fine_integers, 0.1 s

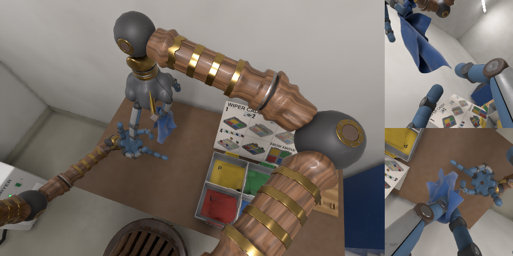R 559 -44 542, 0 0 -100, 24 97 0, 0, tips 0 -11 183, 116 0 177, -2 8 183, -116 0 177. L 544 36 281, 0 -83 56, -100 0 0, 34, tips 0 27 179, 146 0 157, 0 -27 179, -146 0 157. Base. Camera 257 -259 1090, 45 15 -88, 31 -95 0
55886,-4427,54224,3831,31167,-6,0,0,-1070,18307,11592,-42,17688,-157,836,18297,-11579,-1,17700,54443,3561,28052,7540,-7611,14334,3395,0,2655,17928,14561,-4,15729,-7,-2700,17921,-14625,-1,15722,0,0,0

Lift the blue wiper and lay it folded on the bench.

55833,-4373,54383,2879,31289,-13,0,0,2842,15623,11583,-41,17695,-9,-4160,14353,-11569,-1,17643,54476,3083,28088,7518,-7491,14355,3354,0,2662,17928,14532,-4,15747,-8,-2708,17917,-14553,-1,15769,-2,-9,0
